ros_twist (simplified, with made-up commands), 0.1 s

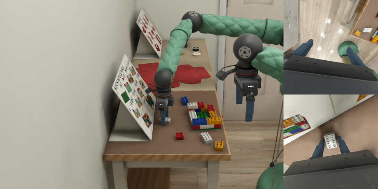R 798 136 21, 0 0 -100, -33 -95 0, 43. L 561 613 312, 0 0 -100, 0 -100 0, 110. Camera 871 1673 894, 2 -90 -43, -100 1 -6

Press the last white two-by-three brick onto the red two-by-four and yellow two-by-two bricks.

right_twist: {linear: {x: 0.004, y: -0.003, z: 0.002}, angular: {x: 0.00, y: 0.01, z: -0.05}}
right_gripper: {position: 0.003}
left_twist: {linear: {x: 0.000, y: -0.001, z: 0.000}, angular: {x: 0.00, y: 0.00, z: 0.00}}
left_gripper: {position: 0.110}
